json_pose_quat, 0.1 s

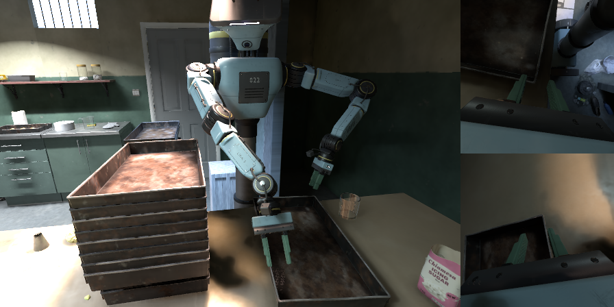R 670 -117 987, 63 -3 -78, -19 -97 -11, 42. L 255 246 975, 5 -36 -93, -97 21 -13, 42. Camera 1168 -367 1475, -92 22 -31, 24 97 -1
{"right": {"position": [0.670, -0.117, 0.987], "rotation": [0.022, -0.937, 0.110, -0.331], "gripper": 0.042}, "left": {"position": [0.255, 0.246, 0.975], "rotation": [0.096, 0.608, -0.772, 0.160], "gripper": 0.042}}

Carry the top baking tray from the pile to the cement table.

{"done": true}
